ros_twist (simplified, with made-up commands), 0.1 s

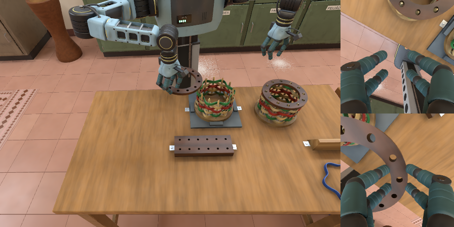R 395 -166 178, 0 0 -100, 56 -83 0, 22, tips 18 -18 131, 19 20 131, -19 21 130, -19 -17 131. L 331 311 213, 0 0 -100, 29 -96 0, 32, tips 19 24 131, 19 -24 131, -19 -24 131, -19 24 131. Base. Camera 1014 -265 742, -64 9 -76, 20 98 -5

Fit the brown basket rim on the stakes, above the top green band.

right_twist: {linear: {x: 0.072, y: 0.218, z: -0.001}, angular: {x: 0.02, y: 0.01, z: -0.50}}
right_gripper: {position: 0.007}
right_thumb: {thumb_x: 0.000, thumb_y: 0.000, thumb_z: 0.000}
right_index: {index_x: 0.000, index_y: 0.000, index_z: 0.000}
right_middle: {middle_x: 0.000, middle_y: 0.000, middle_z: 0.000}
right_ring: {ring_x: 0.000, ring_y: 0.000, ring_z: 0.000}
left_twist: {linear: {x: 0.000, y: 0.000, z: 0.000}, angular: {x: 0.00, y: 0.00, z: 0.00}}
left_gripper: {position: 0.032}
left_thumb: {thumb_x: 0.000, thumb_y: 0.000, thumb_z: 0.000}
left_index: {index_x: 0.000, index_y: 0.000, index_z: 0.000}
left_middle: {middle_x: 0.000, middle_y: 0.000, middle_z: 0.000}
left_ring: {ring_x: 0.000, ring_y: 0.000, ring_z: 0.000}
cmd_vel: {linear: {x: 0.000, y: 0.000}, angular: {z: 0.00}}
